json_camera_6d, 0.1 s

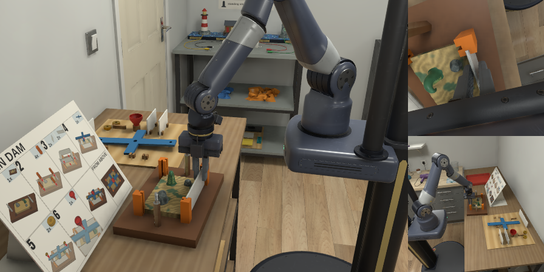R -9 107 1141, -1 91 42, 97 11 -22, 12. Base. Camera 1492, 1 -91 -42
{"arm": {"position": [-0.009, 0.107, 1.141], "rotation": [0.251, -0.409, 0.877, 0.968, 0.112, -0.224], "gripper": 0.012}, "base": [0.000, 0.000, 0.000]}

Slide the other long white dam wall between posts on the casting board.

{"arm": {"position": [-0.009, 0.098, 1.137], "rotation": [0.250, -0.410, 0.877, 0.968, 0.112, -0.224], "gripper": 0.012}, "base": [0.000, 0.000, 0.000]}
